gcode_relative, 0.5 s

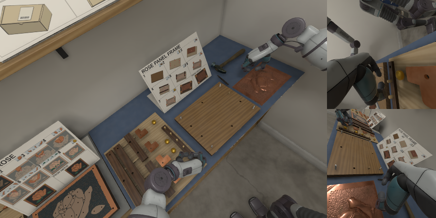R 684 -345 909, 0 0 -100, 52 85 0, 12, tips 25 36 133, 26 81 135, 8 55 93. L 510 211 860, 61 -47 -64, 61 79 0, 9, tips 24 -38 133, 26 -79 136, 8 -55 93. Base. Camera 341 328 1607, 52 -16 -84, -52 -84 -16

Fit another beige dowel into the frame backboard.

T1 G91 G1 X0.0 Y0.0 Z0.0 A0.0 B0.0 C0.0 S11.6
T2 G91 G1 X2.5 Y0.1 Z-9.7 A0.3 B0.1 C0.3 S8.9
